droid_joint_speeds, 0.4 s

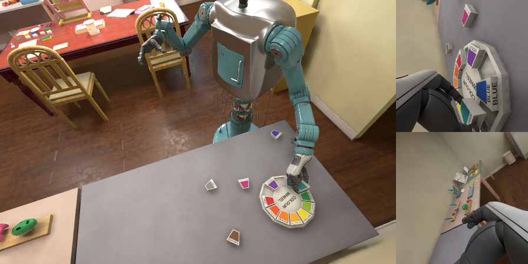R joints 21 37 4 139 56 -65 100, 465 -175 406, 32 94 -14, 92 -34 -19, 96, tips 15 -12 123, 21 106 124, 4 106 125. L joints -19 12 49 114 26 -52 -53, 274 609 59, 2 63 -77, -100 3 0, 26, tips 15 -18 124, 15 -73 125, 7 -45 63. Torso joints 333. Base. Camera 733 652 867, -29 -54 -79, -80 59 -11

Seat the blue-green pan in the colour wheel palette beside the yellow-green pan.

[0.00, 0.00, 0.00, 0.00, 0.00, 0.00, 0.00, 0.00, 0.000, 0.000, 0.000, 0.000, 0.000, 0.000, 0.000, 0.000, 0.000, -0.11, 0.07, -0.11, -0.12, 0.04, 0.21, 0.10, 0.89, 0.000, 0.000, 0.000, 0.000, 0.000, 0.000, 0.000, 0.000, 0.000, 0.001, 0.000, 0.000, 0.000]
